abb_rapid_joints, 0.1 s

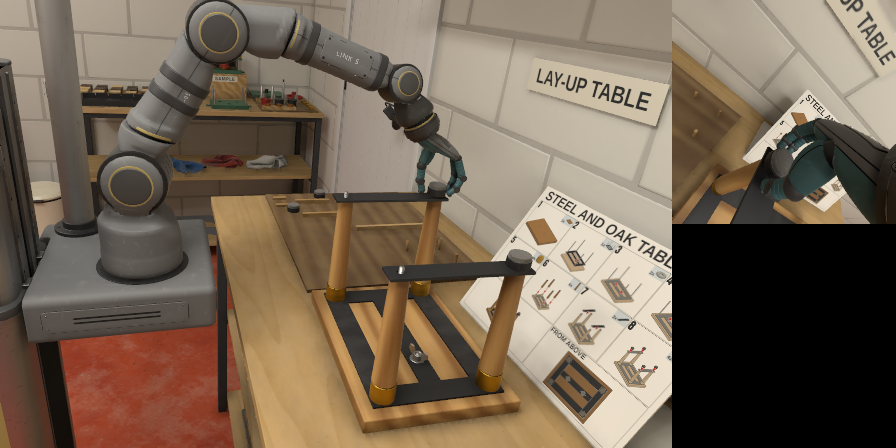R joints 7 21 6 87 -13 37 17, 592 -16 259, -3 0 -100, 98 -17 -2, 41, tips 13 12 104, 20 65 105, 5 65 105. Torso joints 583. Base. Camera 119 -835 571, 30 87 -40, 95 -29 9
MoveAbsJ [6.5,21.3,6.5,87.4,-12.9,36.9,16.6], vmax, fine, tool0;
g_MoveTo 40.5;
Set_thumb [12.9,12.3,104.2];
Set_index [20.5,65.4,104.9];
Set_middle [5.4,65.4,105.3];
Set_torso [583.0];
Set_base [0.0,0.0,0.0];

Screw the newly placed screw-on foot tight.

MoveAbsJ [31.7,28.7,30.7,80.5,7.8,43.2,-38.2], vmax, fine, tool0;
Set_thumb [12.7,12.9,104.2];
Set_index [20.6,65.4,104.9];
Set_middle [5.6,65.3,104.9];
